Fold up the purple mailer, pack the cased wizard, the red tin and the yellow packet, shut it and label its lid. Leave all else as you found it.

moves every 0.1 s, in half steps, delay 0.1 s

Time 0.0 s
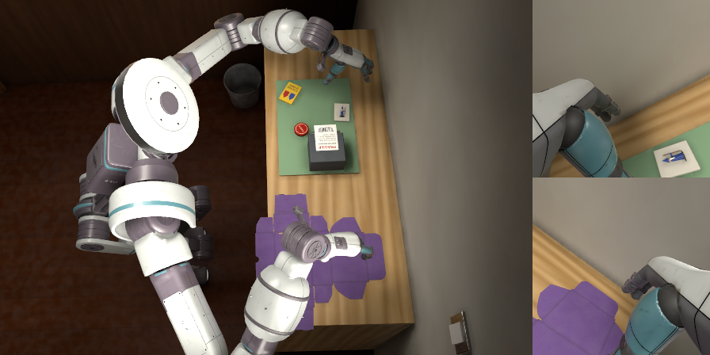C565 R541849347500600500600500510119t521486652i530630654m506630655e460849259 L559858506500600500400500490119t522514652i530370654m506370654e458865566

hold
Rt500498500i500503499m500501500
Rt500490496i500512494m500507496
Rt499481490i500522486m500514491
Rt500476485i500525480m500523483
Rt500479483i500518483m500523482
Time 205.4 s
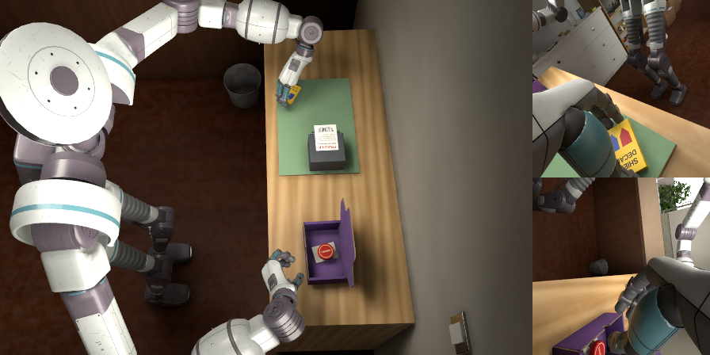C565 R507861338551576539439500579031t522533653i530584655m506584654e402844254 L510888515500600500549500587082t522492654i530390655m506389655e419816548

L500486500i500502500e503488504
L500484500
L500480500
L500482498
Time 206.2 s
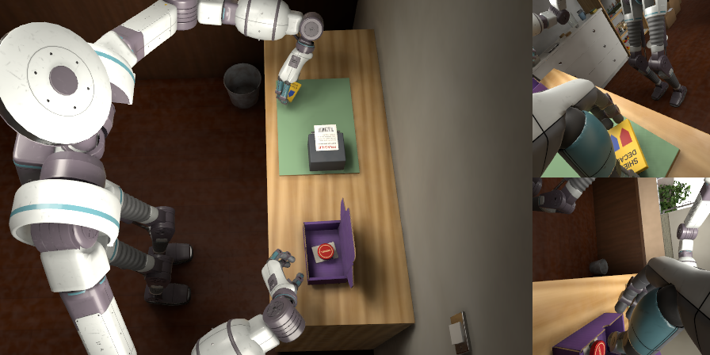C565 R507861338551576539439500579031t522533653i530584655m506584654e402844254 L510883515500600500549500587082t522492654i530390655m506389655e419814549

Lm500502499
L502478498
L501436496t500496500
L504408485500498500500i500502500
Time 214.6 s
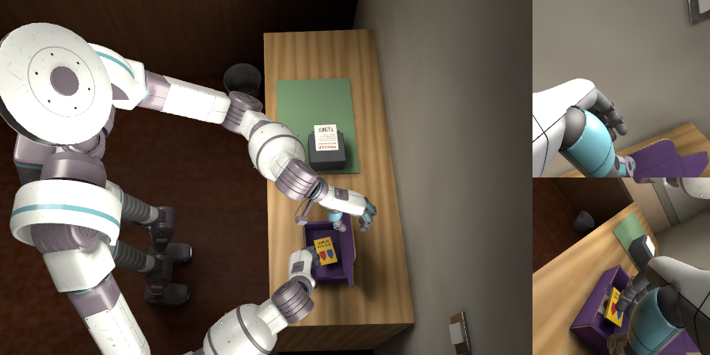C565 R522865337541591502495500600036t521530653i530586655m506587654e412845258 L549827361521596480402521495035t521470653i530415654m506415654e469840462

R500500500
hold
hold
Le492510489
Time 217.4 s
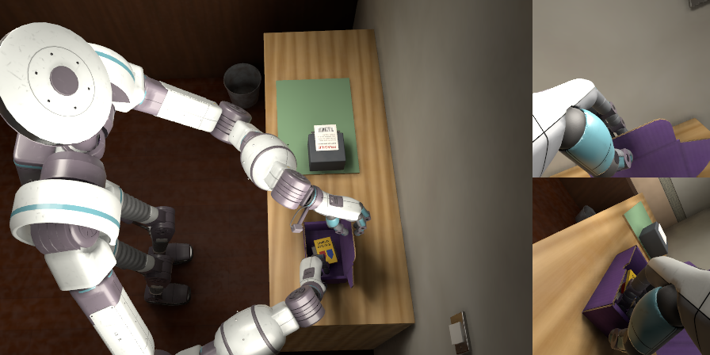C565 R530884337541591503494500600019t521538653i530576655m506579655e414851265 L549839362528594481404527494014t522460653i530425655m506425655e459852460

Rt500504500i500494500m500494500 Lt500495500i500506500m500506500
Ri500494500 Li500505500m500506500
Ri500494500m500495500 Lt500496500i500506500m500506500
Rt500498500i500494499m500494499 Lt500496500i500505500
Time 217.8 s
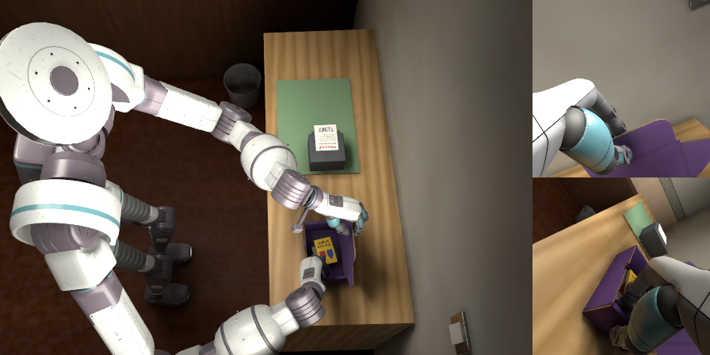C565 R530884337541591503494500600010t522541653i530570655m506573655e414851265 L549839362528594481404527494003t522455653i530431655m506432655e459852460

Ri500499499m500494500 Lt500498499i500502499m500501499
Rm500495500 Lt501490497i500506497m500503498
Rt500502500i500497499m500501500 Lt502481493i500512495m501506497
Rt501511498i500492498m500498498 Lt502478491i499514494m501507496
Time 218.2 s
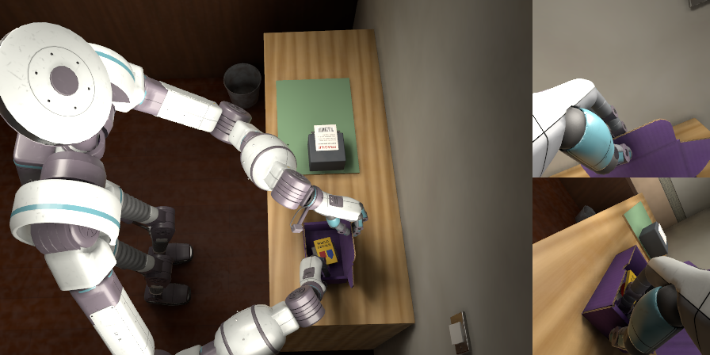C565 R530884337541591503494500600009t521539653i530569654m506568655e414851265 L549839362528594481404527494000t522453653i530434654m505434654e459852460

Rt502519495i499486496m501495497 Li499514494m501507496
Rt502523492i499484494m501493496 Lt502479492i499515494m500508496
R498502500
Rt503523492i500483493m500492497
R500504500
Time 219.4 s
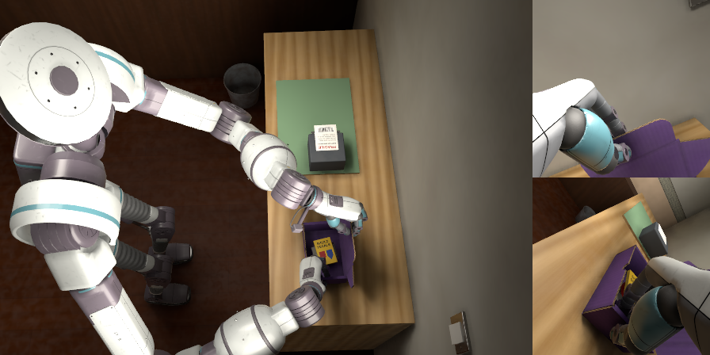C565 R530884337541591503494500600004t521542653i530566655m506567654e413851265 L549839362528594481404527494000t522453653i529435654m505435654e459852460

hold
hold
R500506498 L488500500502500484500
R500508498 L478502499502500467500
L472508500502500459500
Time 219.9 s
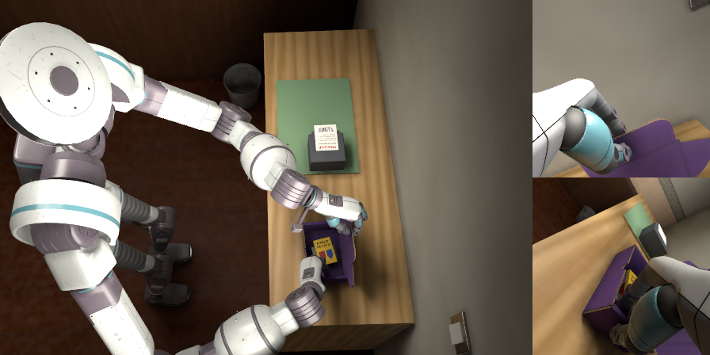C565 R530884337541591503494500600004t521542653i530566655m506567654e413851265 L549839362531593481405530494000t522453653i529435654m505435654e458852461

L476508499502500459500e461530536
L478512499502500459500e461526536
L480514499502500459500e460526534
L482518498502500459500e457528528
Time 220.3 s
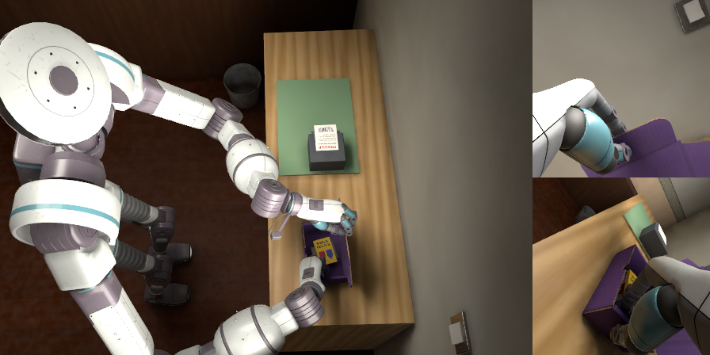C565 R529884337541591503494500600004t521542653i530566655m506567654e413851265 L544840362555581483417556495000t522453653i529434655m505435654e450859468

L484522498502500459500e457528526
L486526500502500459500e457526524
L488528500502500459500e458524520
Ri499483493m501494497 L490532499502500459500t501479492i500516493m501507497e462522517
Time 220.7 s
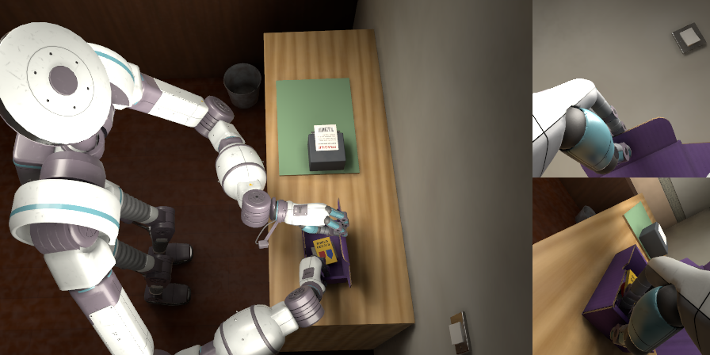C565 R529884337541591503494500600004t521542653i530566655m506567654e413851265 L541841362576563484436577496000t522452652i529433655m505435654e442864473

L492536499502500459500e468518515
L494540499502500459500e475514511
L496542499503500461500e483508508
L498544500503500461500e492504503
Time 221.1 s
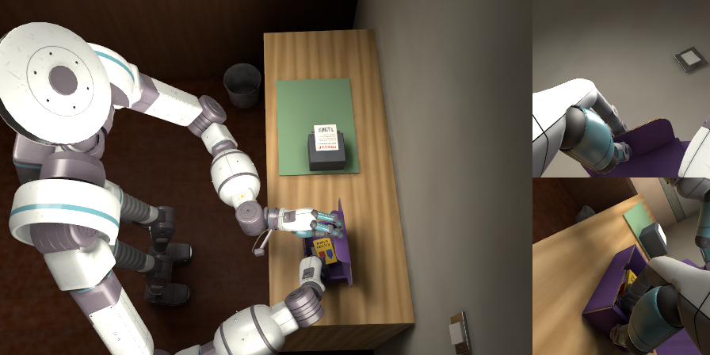C565 R529884337541591503494500600004t521542653i530566655m506567654e413851265 L538844362591539485460592497000t522451652i531433655m506434655e435867476

L500544500503500463500t500485495i499512495m501507497e500500498
L502542498502498473500t500495498i499504499m500503499
L504532497502496488500t500499500i500499500m500501500
L502526498t500499499i500498500m500500499
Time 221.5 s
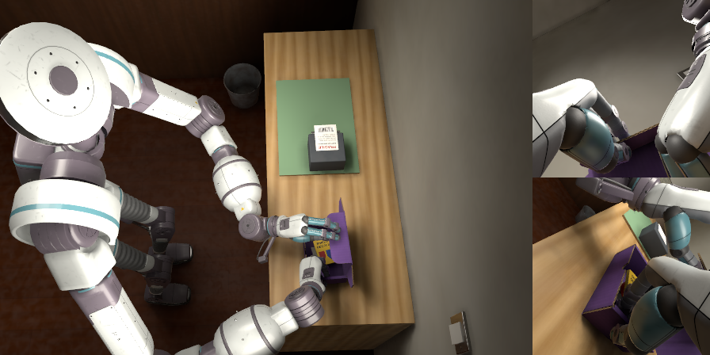C565 R530884337541591503494500600004t521542653i530566655m507567654e413851265 L538850362598515486484599499000t522453653i531434654m506433655e434868476

L502522498501494504500i501500500m500502499
L502520498501494506500i500501500m500503499
L500520498501494506500t501500499i500500499m500503498
L500522498499494508500t501504500i500495500m500499498
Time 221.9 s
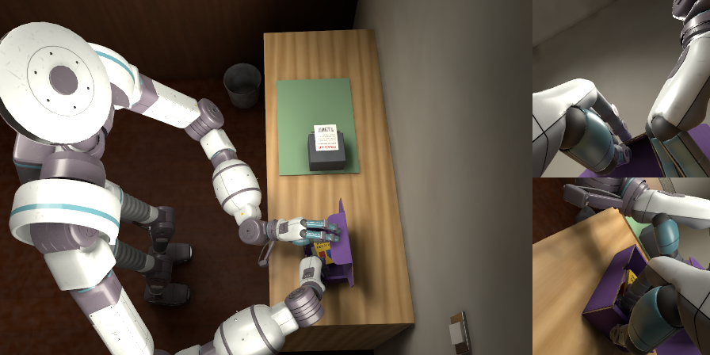C565 R529884337541591503494500600004t521542653i531566655m507567654e413851265 L537853361598515489485599500005t522454653i531430656m505428657e433869473

L502524500499494510500t501502500i499499499m501503497
L506524499500498512500t500506500i499497498m501502496
L506524501498500514500t499504500i499498498m501505495
Rt504523492m500494498 L506524501498500516500t499508501i499494499m501504495
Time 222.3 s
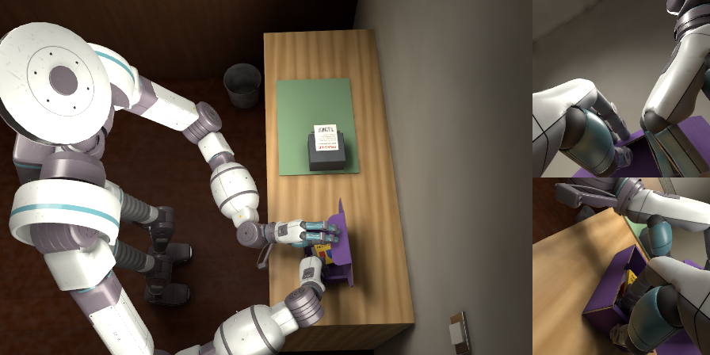C565 R529884337541591503494500600004t521542653i531566655m507567654e413851265 L537856361598519492481598499014t522458653i530426655m505419657e431870472

L506524501498498516500t499505501m501504496
L510524501498498518500t500507500i500494501m500499497
L508522501499500520500t500504500i500497501
L482500500502502526500t500506500i500495501m500496500e488502514
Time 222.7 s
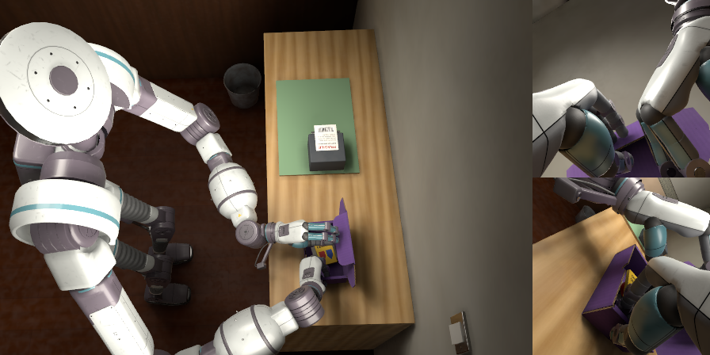C565 R529884337541591503494500600004t521542653i531566655m506567655e413851265 L537860361596529492471596499025t521465653i530420654m506420652e429872471

L454478502506504529500t500506500i500494500m500494501e483502527
R500508498 L450470507512510531500t500504500m500494501
Rt503518494i499486494m500496498 L465480513518514528500t500501500m500495501
R502506498t501506498i499495498m500499499 L480486517522518527500m500498501
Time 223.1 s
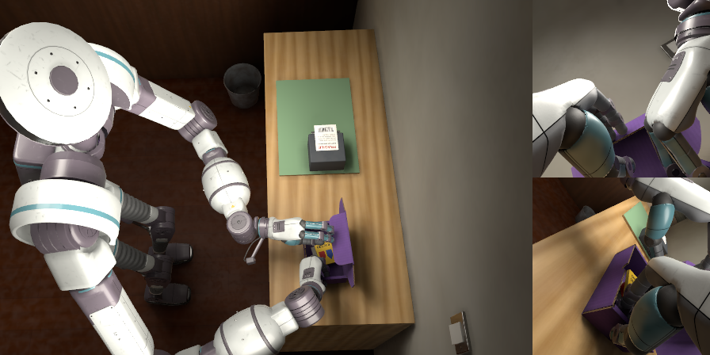C565 R529884337541591503494500600004t522542653i531566655m506567655e413851265 L530859362588546491454589504038t521472653i530413654m506412653e427872475

R502504498t500499500i500501500m500501500 L486490518526520525500
R500500498 L490490517526520525500m500501501e542454559
Rt500499500i500501500m500501500 L490492516523518523500m500502501
Rm500501500 L493494511516512516500
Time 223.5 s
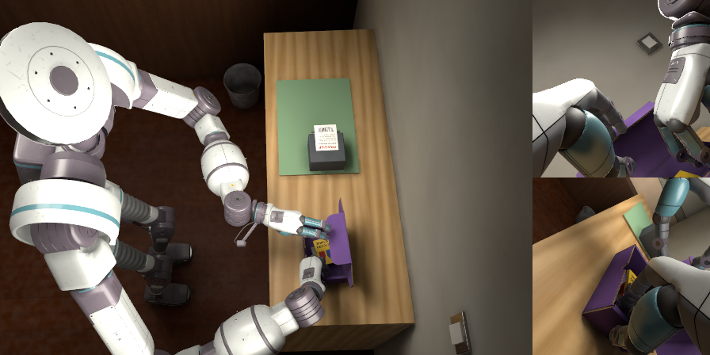C565 R529884337541591503494500600007t521540653i531568655m506568655e413851265 L526857365578562489441577525040t521471653i530412654m506410654e432866486

R500500500t500497500i500502500m500503500 Lm499503500
Rt500494500i500509499m500509500 Lm499503500
Rt500492500i500518500m500512500
Rt500490500i499515500m500512500 Lm500503500
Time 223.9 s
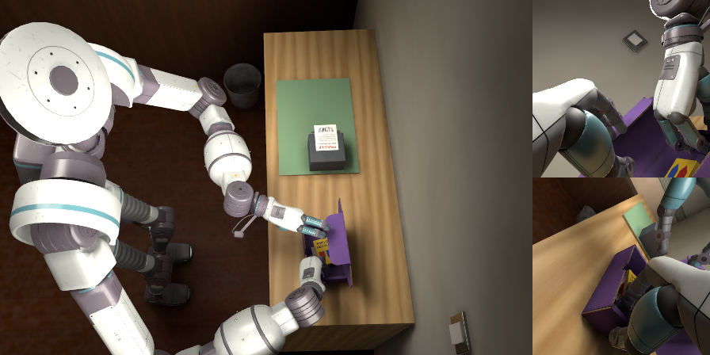C565 R529883337541591503494500600014t521537653i531571655m506572655e413851265 L525856367572568490438571533039t521471653i530412654m505412655e436861490

Rt500493500m500508500
Rt500497500
Rt500501500 L502506502
Rt500502500 Lm500501499
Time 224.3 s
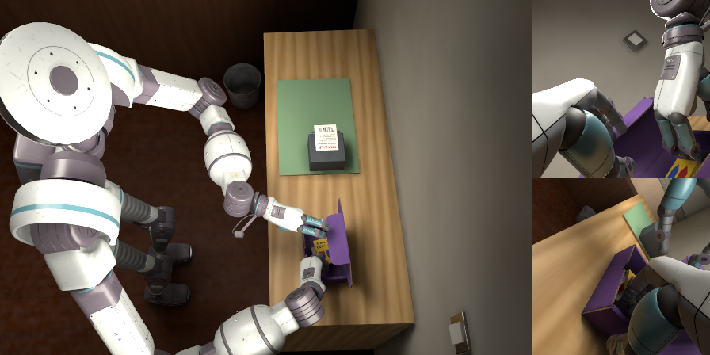C565 R529883337541591503494500600036t521528653i530586655m506585655e413851265 L525856367573568490438571533038t521471653i530412654m505413655e436861490

Rt500502500
hold
Lm501500500
hold
R494484497500498500500t500499500m500502500 L497500505505504507500
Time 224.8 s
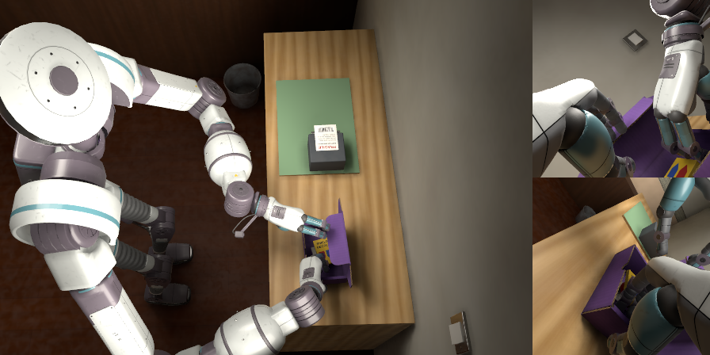C565 R530883337541591503494500600034t521530653i530586655m506585655e413851265 L525857367573568490438571533038t521471653i530412654m506414654e435861490

R481454495502496498500 L493496509514512516500
R476436485503492494500t500498500i500502500m500502500 L490490516523518521500
R481446476507486489500t500499500 L488490516526520525500
R493464467510478484500 L488492518526520527500m499500500e560430536
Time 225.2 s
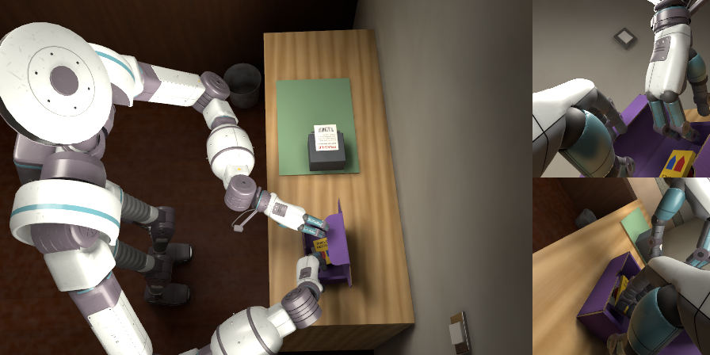C565 R527876336543590505491499600037t521529653i530586655m506587655e412848261 L524856368566575492435562543038t521471653i530412654m506413654e440856494

R505478461511474480500 L490492516526520527500e561428532
R510484456513472480500 L490492516526520527500m500499500e558428526
R510486456513472480500 L488492514526520527500m500499500
R510484458513472478500 L488488516526520527500
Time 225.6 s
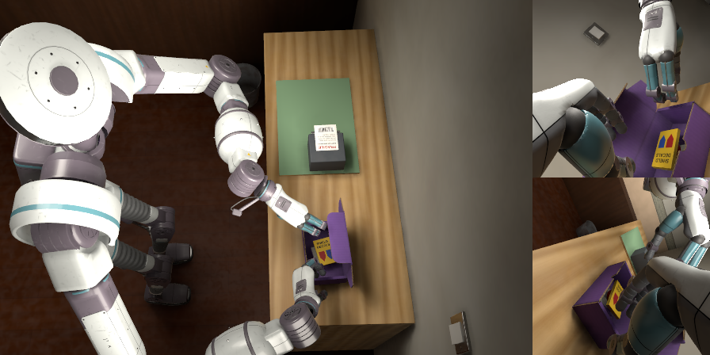C565 R527870329552583519474494596038t521529653i530588655m506587655e408846257 L521855372551586498433541562038t521471653i530412654m506413654e451843501

R510486458511472478500 L488490516526520527500
R515488464511470478500t500499500m500501500 L490492516524520525500
R522488469511470478500 L492494515523520523500
R529490476513472478500 L495496519521522517500t500501500
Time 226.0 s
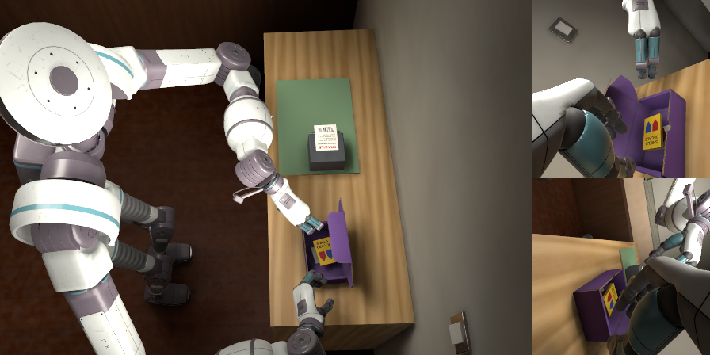C565 R529866321558572538454491588038t521529653i530588655m506587655e408846257 L517854376537593508438518577038t521471653i530412654m506413654e461830503

R536494481511472480500 L497496523515526508500
R541494488511472480500 L502498530510528497500
R545494492511472478500 L507500537502530488500e476472560
R546494494511472478500 L509504539497532480500e463476570
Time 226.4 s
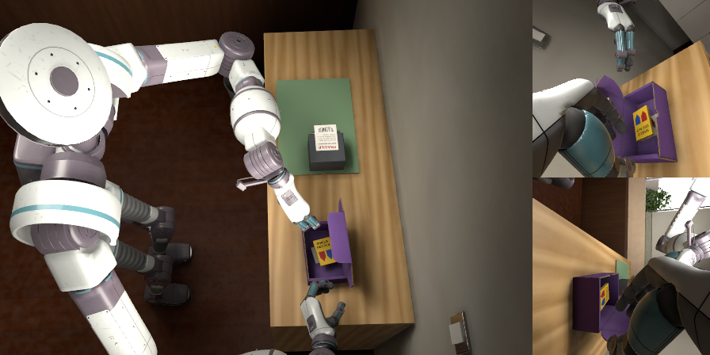C565 R536863318558559556435491576039t521528653i530588655m506588655e417847262 L516853380534593514452505588039t521472653i530412654m506412654e463822507

R545494492511472478500 L512504541495534478500
R545496492511472478500 L512506541495534478500
R545496492511472478500 L514504541495534478500
R536496497508478483500 L512506541495534478500
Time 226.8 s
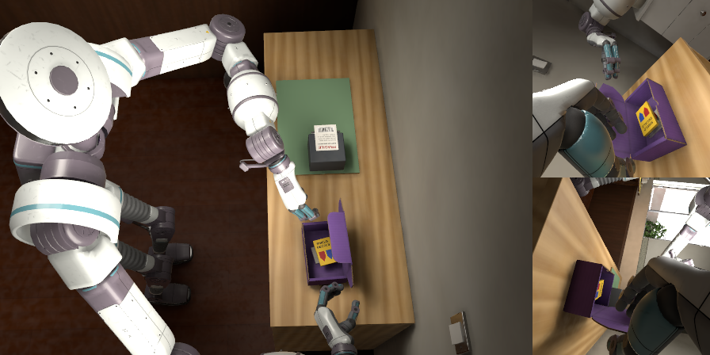C565 R545861317553544573420496560039t521528653i530588655m506588655e431845269 L519853388549587502475511596039t521472653i530412654m506412654e455817521

R520496499 L514504541495534476500
L512506541495534476500
L512506541497534478500
L513504539497532480500
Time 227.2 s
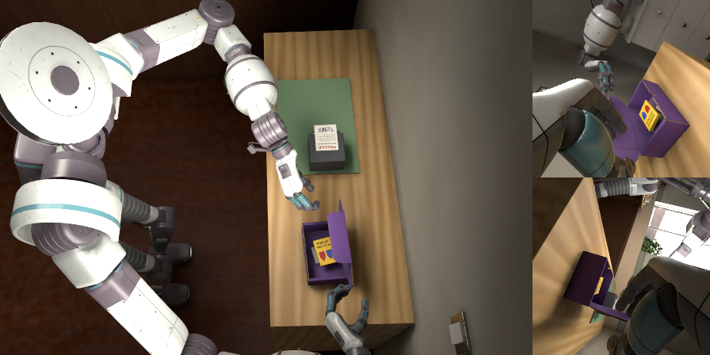C565 R550861317548537579414500552039t521528653i530588655m506588655e439842273 L522854395561578487500516599039t521472653i530412654m506412654e447810533

L515506534496530482500
L514506528496526482500e509410523
L513504518498522486500e521412509
L514502512499514490500
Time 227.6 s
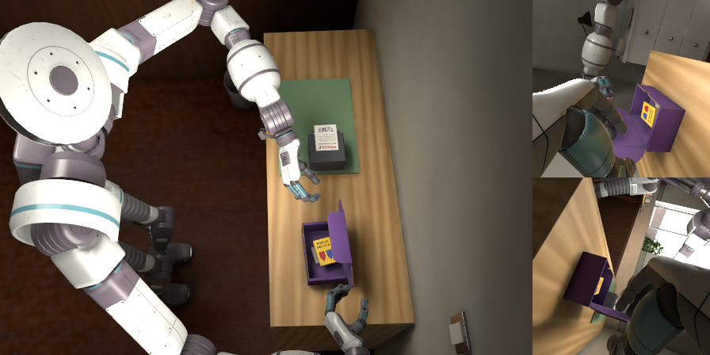C565 R549861317549537579415500552039t521528653i530588655m506588655e439842273 L525855402567568471523517596039t521472653i530412654m506412654e446796540

L511506507499512494500e514464498
L511504507499512494500e502494500
L511504507499512494500
L513504506499512492500
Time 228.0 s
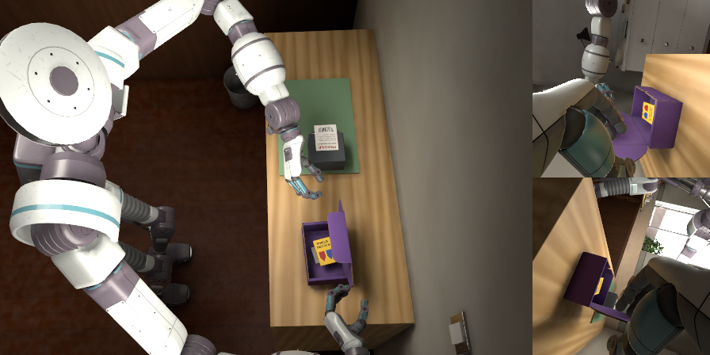C565 R549861317549537579415500552039t521528653i530588655m506588655e439842273 L527855403568564464533516593039t521472653i530412654m506412654e448787540

L519510505498518488500e475578497
L529508504498524482500e480580489
L536510501497530478500
L539512503497532476500
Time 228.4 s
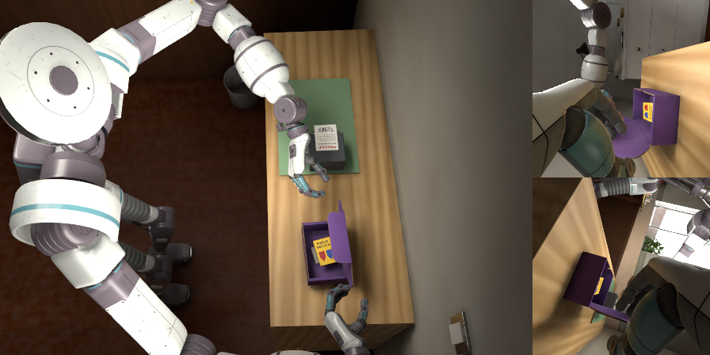C565 R549860317549537579415500552039t521528653i530588655m506588655e439842273 L531856404568558455546514588039t521472653i530412654m506412654e444801540

L543514502495534476500
L543512504495532476500
L545514502497532476500
L545512502497532476500
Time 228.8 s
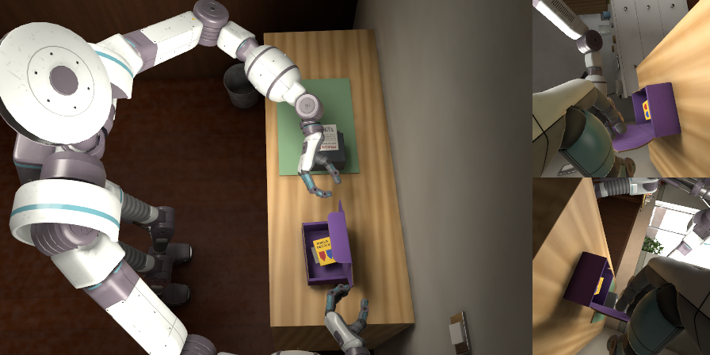C565 R549861317549538579415500552039t521528653i530588655m506588655e439842273 L539858404564546438567508574039t521472653i530412654m506412654e444817532

L532510500498524484500e521534459
L516504498499510492500
L502502500
L498498500
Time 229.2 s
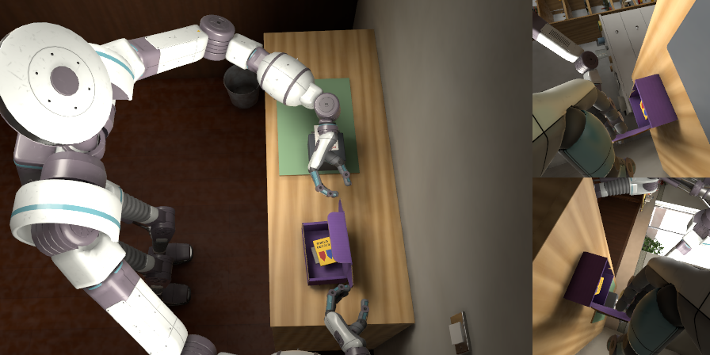C565 R550861317549538579415500552039t521528653i530588655m506588655e439842273 L546859404557537427579500562039t521472653i530412654m506412654e447824525

hold
hold
hold
hold
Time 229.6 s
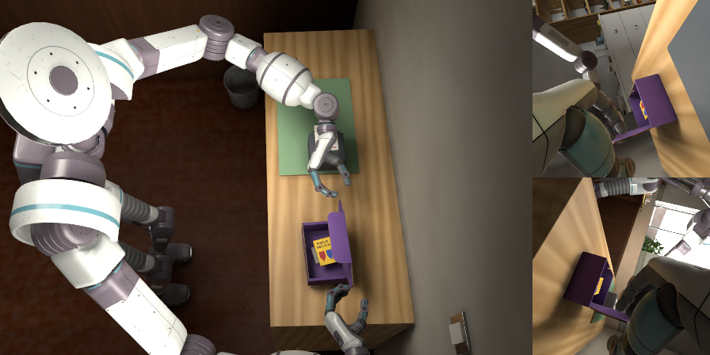C565 R549861317549537579415500552039t521528653i530588655m506588655e439842273 L545859404558537427578500562039t521472653i530412654m506412654e447823525

R500500500 L500500498
hold
hold
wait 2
Le490526489
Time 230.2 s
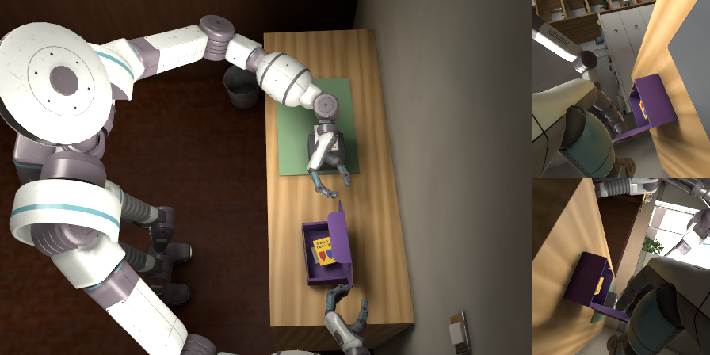C565 R550861317549537579415500552039t521528653i530588655m506588655e439842273 L546859404558537427578500562039t521472653i530412654m506412654e447823525

Le483550478
Le478562471
Le478560469
Le479560465
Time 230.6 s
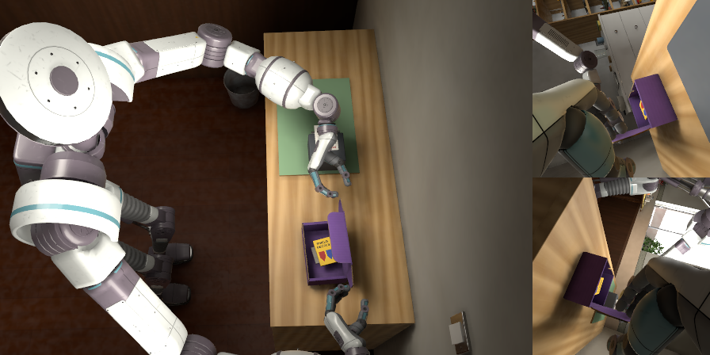C565 R549861317549538579415500552039t521528653i530588655m506588655e439842273 L545859404558537427578500562039t521472653i530412654m506412654e445831521

Le478562459
Le480562454
Le479560450
Le480558446
